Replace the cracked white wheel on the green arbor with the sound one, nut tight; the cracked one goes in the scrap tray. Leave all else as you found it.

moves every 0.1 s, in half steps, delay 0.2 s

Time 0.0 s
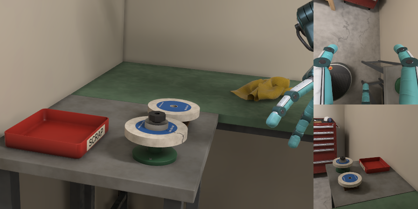C518 R570567419463585463424495565148t500416653i573542653m427542653e626539492

hold
R494498510498506500500t500506500i495497500m505497500
R489496524494514500500t500512500i490494500m510494500
R478490547490526500500t500511500i490494500m510494500
R467486569486540501500t500509500i491495500m509495500
R457480586482552501500t500506500i491495500m509495500
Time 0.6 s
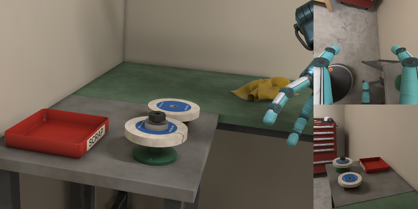C518 R568566424459584464431498573130t500426653i564537653m436537653e629540495

R454476598480560501500t500505500i491495500m509495500
R452476604480562501500t500505500i491495500m509495500
R452476604480564501500t500507500i491495500m509495500
R452474604478566501500t500508500i491495500m509495500
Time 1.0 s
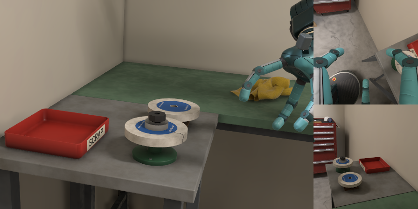C518 R559562442447580470461508592112t500433653i555532653m445532653e638540500

R454474606476566501500t500508500i490494500m510494500
R456476608474566501500t500508500i490494500m510494500
R456478608474566503500t500508500i490494500m510494500
R456478610472564503500t500508500i491495500m509495500
